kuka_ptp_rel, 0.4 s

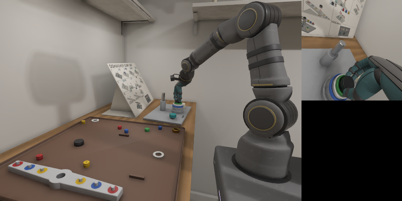R joints 39 9 -11 111 -21 26 34, 352 -364 86, 0 0 -100, 39 -92 0, 23, tips 7 21 104, 21 55 105, 4 58 105. Torso joints 475. Base. Camera 260 514 283, 26 -94 -23, -96 -27 3

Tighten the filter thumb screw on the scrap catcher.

PTP_REL {A1 0.01, A2 0.03, A3 0.03, A4 -0.02, A5 -0.05, A6 0.02, A7 0.06}
GRIP(24.1)
SET_thumb({thumb_x -17.9, thumb_y -31.3, thumb_z 13.2})
SET_index({index_x 3.1, index_y 15.4, index_z 5.0})
SET_middle({middle_x 0.1, middle_y 18.8, middle_z 7.9})
